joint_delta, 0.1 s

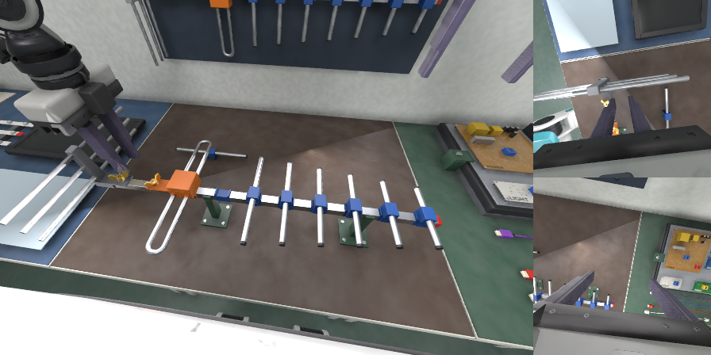R joints 120 32 -100 57 -72 109 -154, 550 -284 273, 0 0 -100, 0 -100 0, 128. L joints 121 70 -109 114 104 -96 133, 390 337 126, -1 1 -100, 100 0 -1, 30. Torso joints 271. Base. Head 8 52. Camera 144 11 433, 61 8 -78, 14 -99 0

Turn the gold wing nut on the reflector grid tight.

R500500500501500500501500 L516489485523511515530500 B500500500
